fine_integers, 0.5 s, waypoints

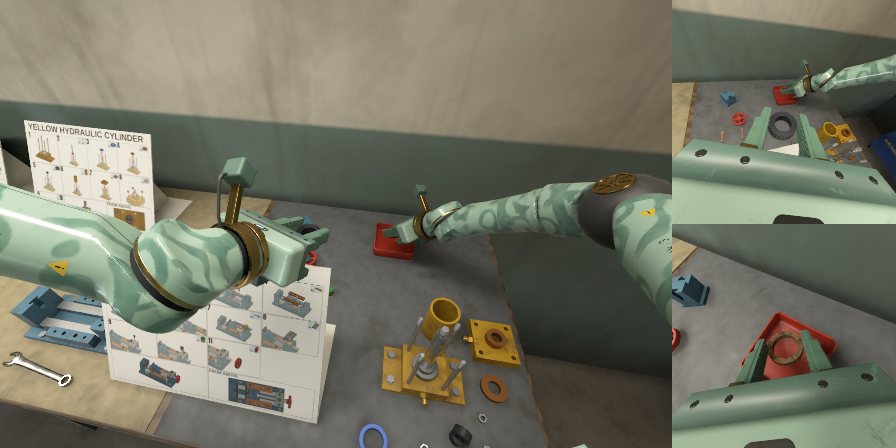R 649 -305 57, 68 24 -70, 33 -94 0, 47. L 426 -44 325, 62 -62 -48, -71 -70 0, 36. Base. Head -13 44. Camera 126 -18 621, 71 -16 -69, -22 -98 0
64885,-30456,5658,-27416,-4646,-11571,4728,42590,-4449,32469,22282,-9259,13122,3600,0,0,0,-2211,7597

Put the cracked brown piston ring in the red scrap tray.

65058,-30200,2157,-27395,-4669,-11686,3731,42597,-4449,32466,22270,-9264,13147,0,16,-2,1,-2214,7597
